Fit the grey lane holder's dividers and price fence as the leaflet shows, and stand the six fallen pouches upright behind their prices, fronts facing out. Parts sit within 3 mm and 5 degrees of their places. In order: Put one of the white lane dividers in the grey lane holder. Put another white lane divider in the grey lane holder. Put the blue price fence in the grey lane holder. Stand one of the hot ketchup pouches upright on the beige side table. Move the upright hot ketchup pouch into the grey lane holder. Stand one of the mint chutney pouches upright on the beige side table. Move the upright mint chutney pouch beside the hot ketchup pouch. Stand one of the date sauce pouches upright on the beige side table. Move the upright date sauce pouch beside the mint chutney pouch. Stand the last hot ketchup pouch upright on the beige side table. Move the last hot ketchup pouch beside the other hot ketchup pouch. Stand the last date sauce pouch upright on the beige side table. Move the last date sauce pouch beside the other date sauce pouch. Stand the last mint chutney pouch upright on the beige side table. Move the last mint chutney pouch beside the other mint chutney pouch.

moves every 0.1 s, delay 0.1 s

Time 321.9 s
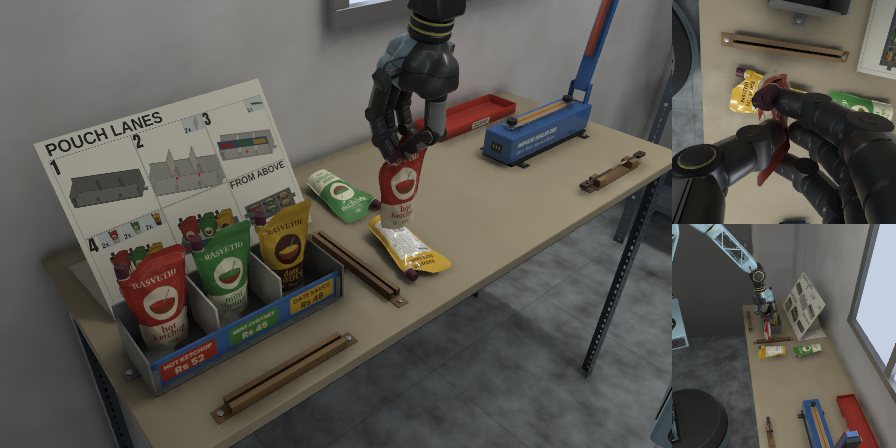C534 R521595447488598513431482570001t500490676i530500675m500513681r470499675e588443382

R451492463501502501500
R450493463501502501500
R449495463
R449497464501501502500
R449498464501502502500
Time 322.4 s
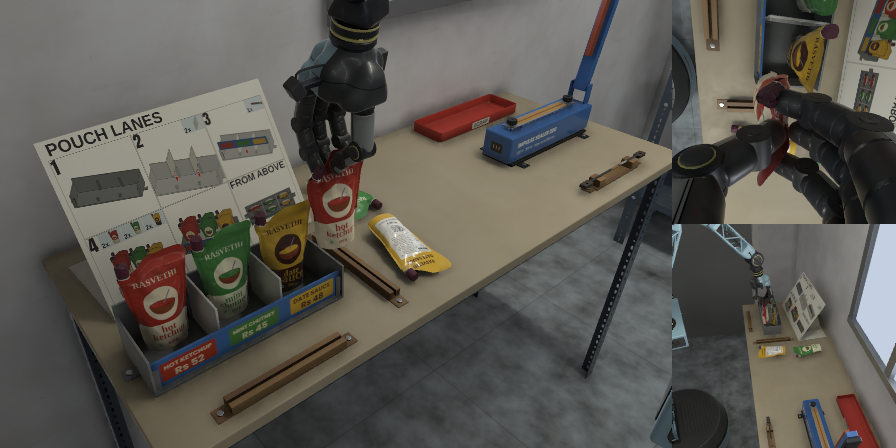C534 R495592427487598515434480572001t500490676i530500675m500514681r470499675e577446374

R450499462501502502500
R450499463
R451500463501501501500
R451501464501501501500
R453501466501501501500
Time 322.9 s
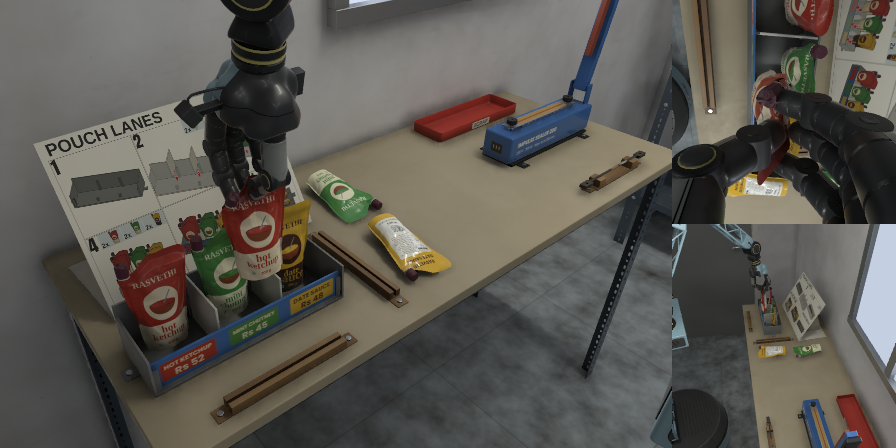C534 R468592408486597517436478574001t500490676i530500675m500514681r470499675e562453365

R459501470500501501500
R465500474
R473500480
R479500485501500501500
R487500490
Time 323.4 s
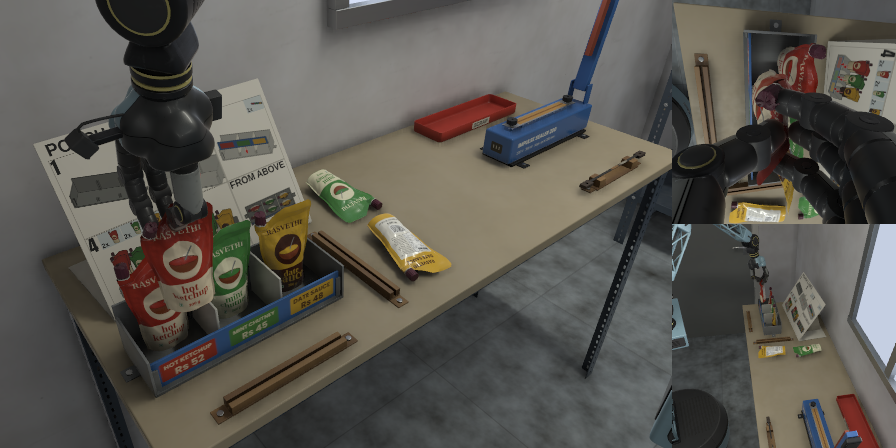C534 R449593394486597518438477575001t500490675i530500675m500514681r470499675e551459360

R493499494500500501500
hold
hold
R500499500
hold
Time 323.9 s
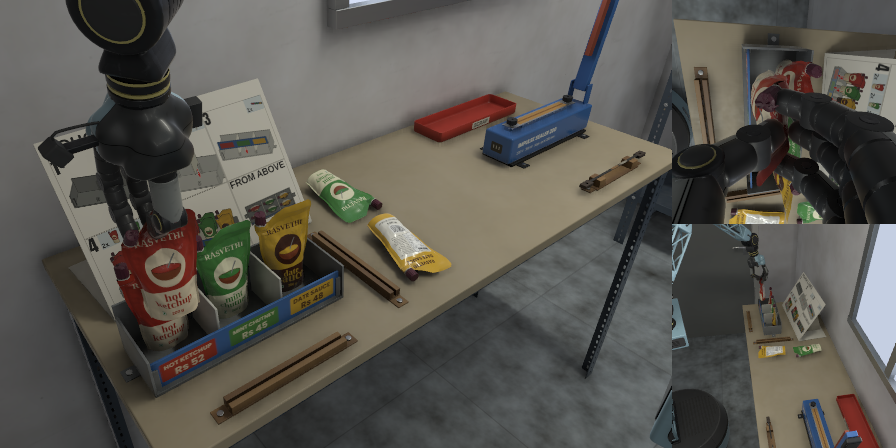C534 R446593392485597518438476575001t500490675i530500675m500514681r470499675e550460359

hold
hold
hold
hold
R500501500500499500500
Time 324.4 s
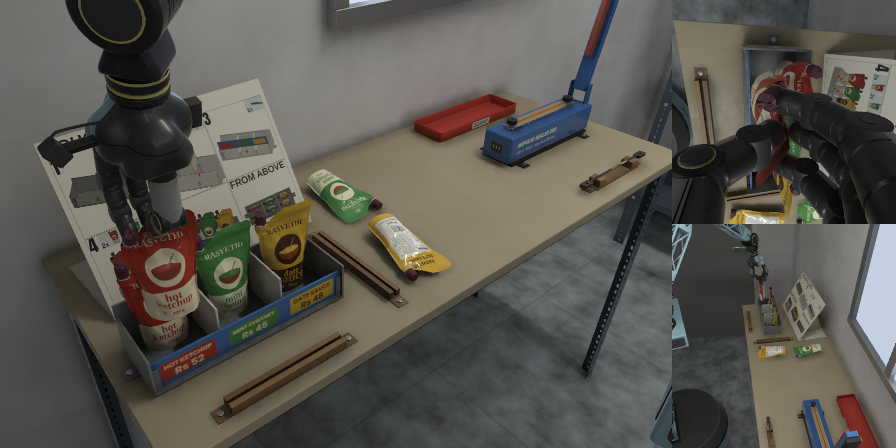C534 R445593391485597518438476575001t500490675i530500675m500514681r470499675e550460359

R500504501500498500500
R499510501500496500500
R498515501500495500500
R498521501500495500500
R498526502500496500500
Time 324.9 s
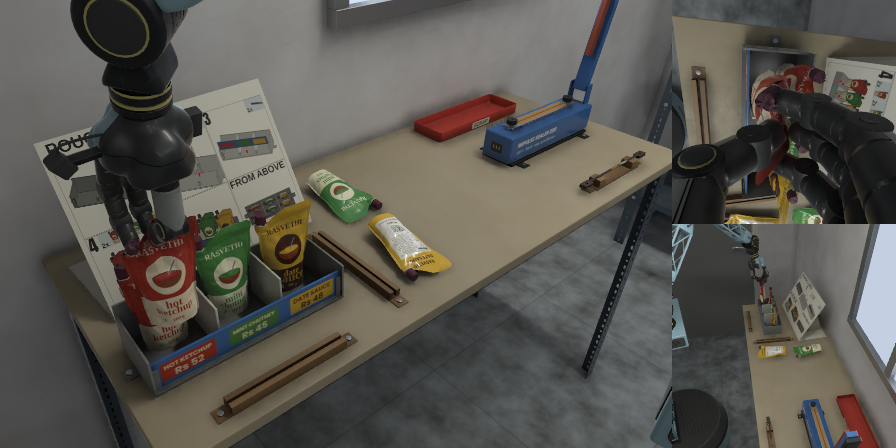C534 R445597392484597518434476571000t500490675i530500675m500514681r470498675e548462360

R499530502500496500500
R499531502500495501500
R500528501
R500524500500498500500
R500518499
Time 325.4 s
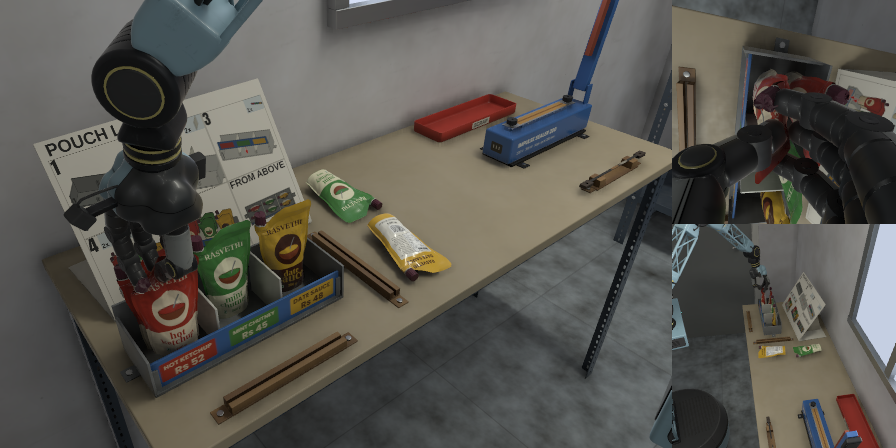C534 R444614393483597516429476566000t500491675i530500675m500514681r470498675e540469363

R500513500
R501507500
R501503500
R500501500
hold
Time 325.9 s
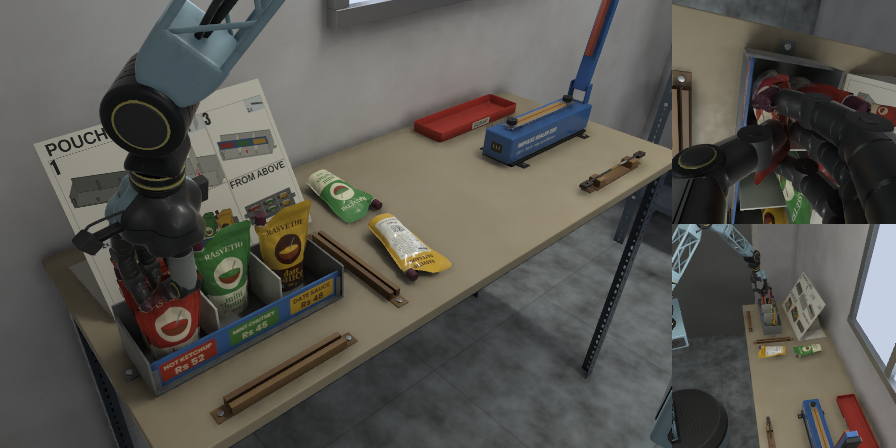C534 R444620392483597516428477566000t500491675i530500675m500514681r470498675e538471363

hold
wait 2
Rt500510495i500501500m500486494r500502500
Rt500501498i500509502m500494496r500510502
Rt500491500i500517503m500503497r500517503
Rt500488501i500517503m500505498r500517503
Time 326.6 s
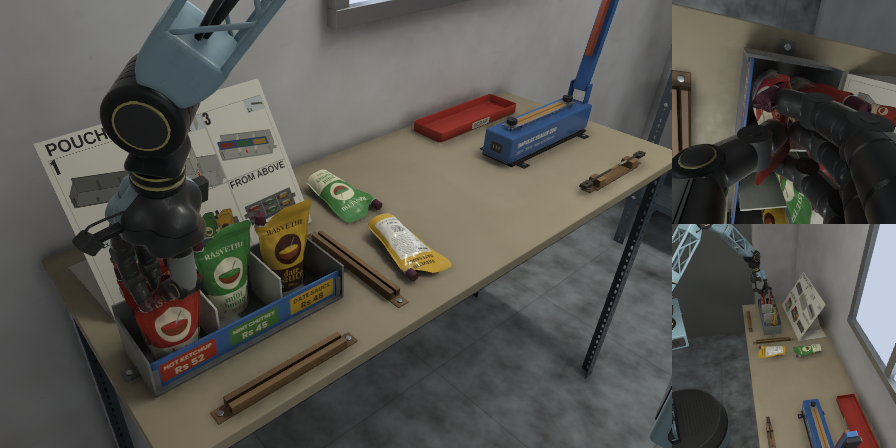C534 R444620392483597516428476566000t500490675i530504676m500514680r470503676e538471363

Rt500487502i500515502m500507499r500513502
Rt500493501i500510501
Ri500503500m500502500
hold
R500495500i500498500
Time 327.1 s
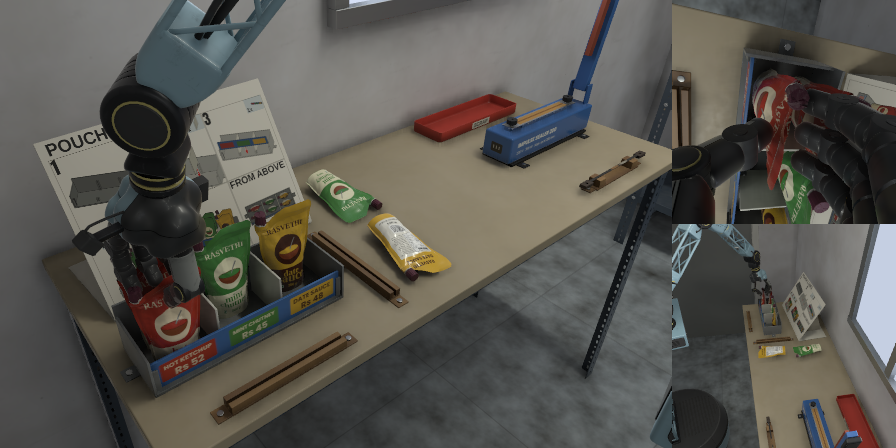C534 R444620392483597516428476566018t500478676i530521679m500519678r470519678e538471363

R500488500
R501480500t500497500i500503500m500503500r500504500
R501475500t500493500i500507500m500507500r500508500
R500475500t500492500i500508500m500508500r500508500
R500480500t500494500
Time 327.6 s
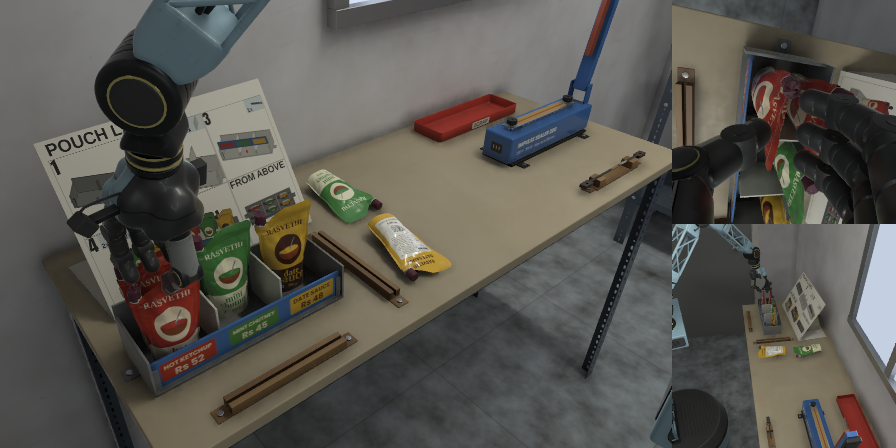C534 R444612392483597516428476566022t500476676i530522678m500522678r470522678e542468363

R500487500
Rm500501500
hold
hold
hold
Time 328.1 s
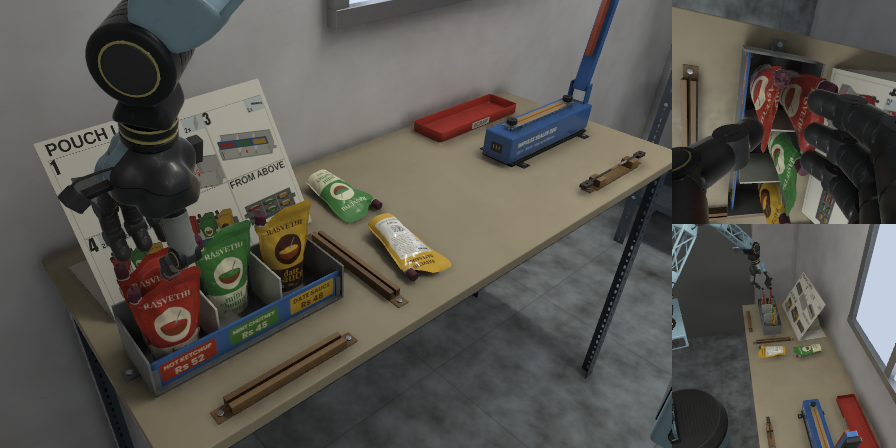C534 R444606392483597516428476566034t500470676i530528679m500528678r470527679e544465363

Rr500501500
Rt500491503i500514503m500509502r500514503
Rt500470506i500541504m500529505r500541504
Rt500449503i500573493m500544503r500574493
Rt500448498i500579478m500553497r500580478
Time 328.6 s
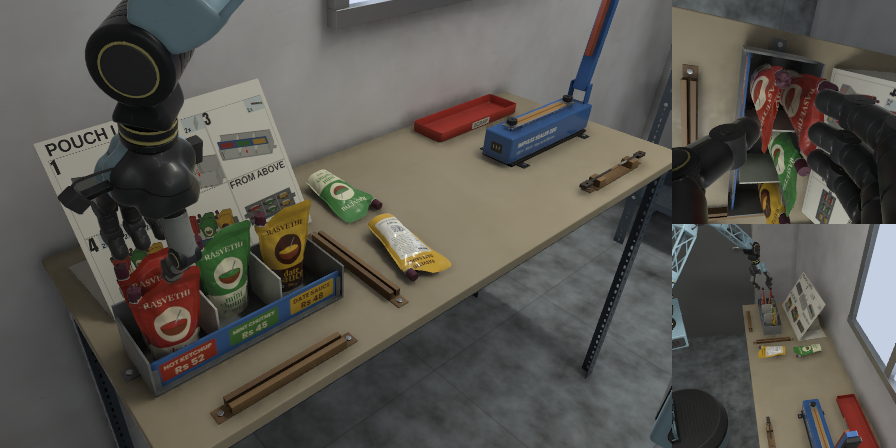C534 R444606392483597516428476566065t500456681i530552683m500544682r470552683e544465363

Rt500460494i500557475m500538495r500557475
Rt500479495i500528482
Ri500512491r500511491
Rt500495498
R502500501t500499499i500503498m500499500
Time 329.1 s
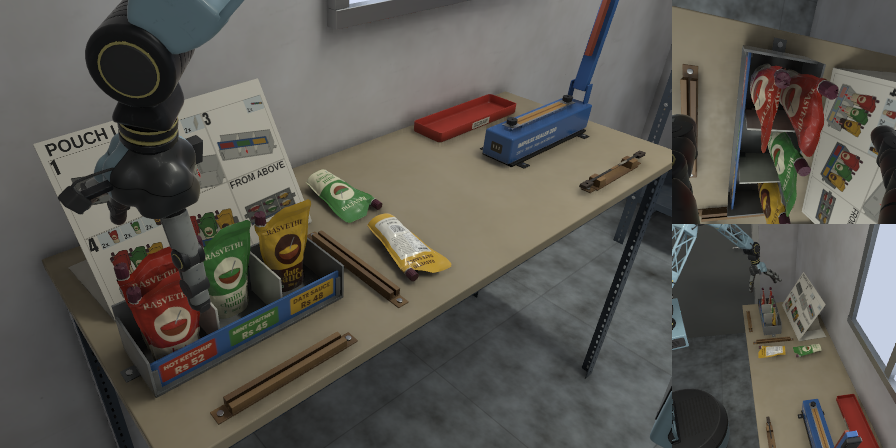C534 R444606392483597516428476566152t500409677i530623658m500590678r470623658e544465363

R508500505t500504499m500495500
R516501510t500507500m500492500
R523501513t500510499m500490499
R525502515500501500500t500510499m500490499
R526502516t500509499m500490499
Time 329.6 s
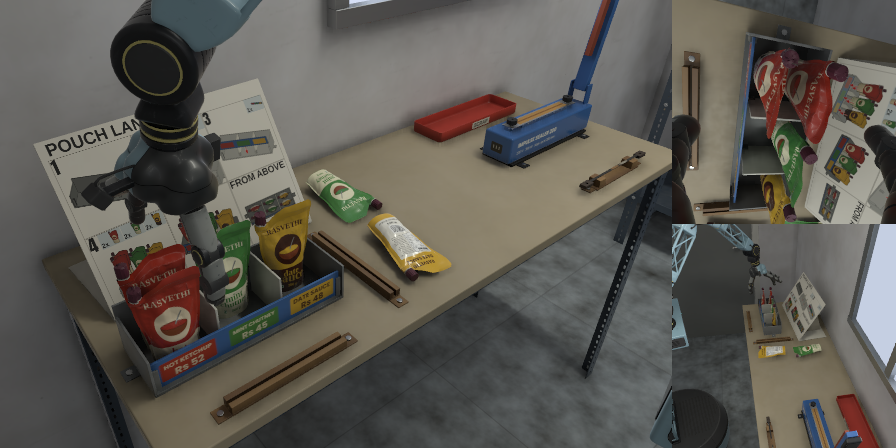C534 R451607397483597516428476566139t500417676i530625657m500580678r470624657e549462365

R526502515500502500500t500507500m500490500
R526502515499502500500t500506500m500489500
R526502515499502499500t500506500m500489500
R526503516500502499500t500507500m500489500
R526502516500502499500t500508500m500489500
